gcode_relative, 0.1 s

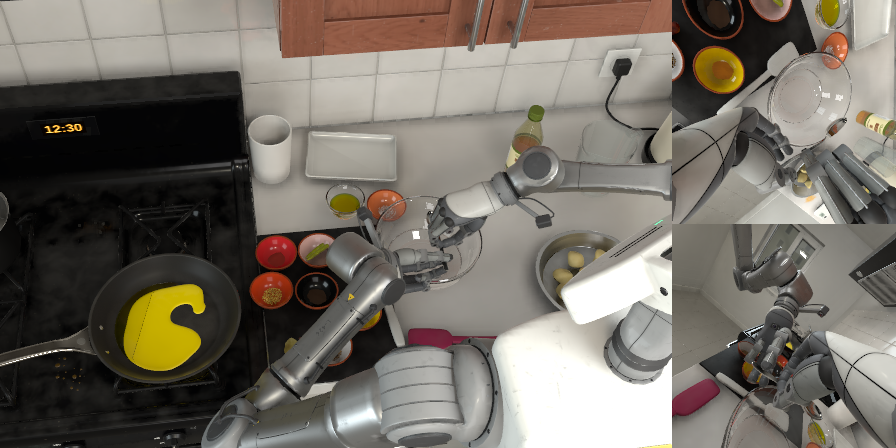R 531 68 182, -1 33 -94, -13 94 33, 0, tips 19 46 123, 20 59 124, 7 47 74, -11 45 66. L 495 76 176, 14 -98 -13, -18 -15 97, 18, tips 16 -33 134, 25 -68 135, 7 -68 135, -11 -44 71. Camera -351 432 1433, 60 -11 -79, -14 -99 3

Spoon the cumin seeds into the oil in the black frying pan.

T2 G91 G1 X0.7 Y0.5 Z0.1 A0.2 B0.1 C-2.4 S18.4
